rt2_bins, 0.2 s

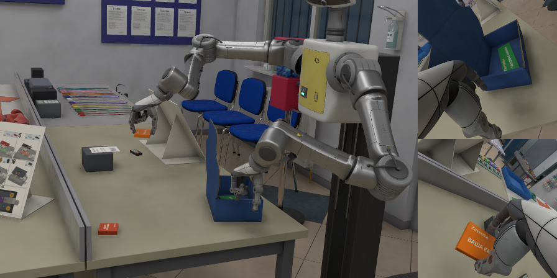R 722 -166 203, 0 -9 -100, 95 -30 2, 35, tips 12 13 134, 16 81 135, 7 48 68, -11 47 60. L 465 341 103, 0 0 -100, -34 94 0, 51, tips 11 -5 134, 16 -97 135, 7 -47 80, -11 -44 71. Base. Camera 957 1725 667, -25 -94 -25, -97 24 5

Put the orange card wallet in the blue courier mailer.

0 104 153 146 128 128 137 207 128 128 128 128 128 128 128 128 128 128 128 128 128 128 128 128 128 128 129 128 128 128 128 128 128 128 128 128 128 128 128 128 128 128
